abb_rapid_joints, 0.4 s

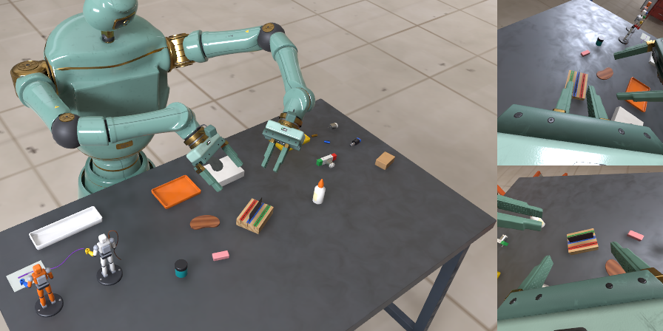R joints 107 -2 -89 79 -147 70 38, 622 166 132, 63 43 -65, 57 -82 0, 110. L joints -44 126 46 82 -34 48 -76, 656 283 150, 45 -66 -61, -82 -57 1, 26. Torso joints 216. Camera 1603 -361 1137, -65 39 -66, 47 88 6
T_ROB_R: MoveAbsJ [106.5,-1.7,-88.9,79.2,-146.7,69.9,37.9], vmax, fine, tool0;
T_ROB_R: g_MoveTo 109.7;
T_ROB_L: MoveAbsJ [-44.1,125.9,46.2,81.7,-34.0,48.2,-76.3], vmax, fine, tool0;
T_ROB_L: g_MoveTo 26.0;
Set_torso [215.9];

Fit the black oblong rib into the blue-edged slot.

Stop;
